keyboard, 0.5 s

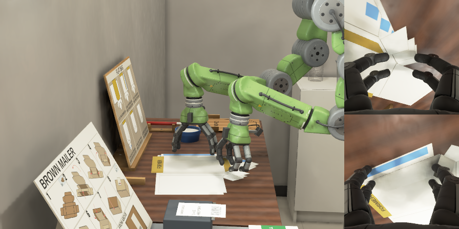R 78 585 1903, 2 100 -3, 93 -3 -36, 120, tips 18 -68 147, 18 68 147, -18 68 147, -18 -68 147. L 185 591 1705, -13 99 0, 39 6 -92, 44, tips 18 30 130, 18 -30 130, -18 -30 131, -18 30 130. Base. Camera 617, 0 24 97, 100 0 0

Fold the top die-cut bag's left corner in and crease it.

R> a16 f5 w1 i2 q18 j1 x1 L> d22 f7 w7 q20 j1
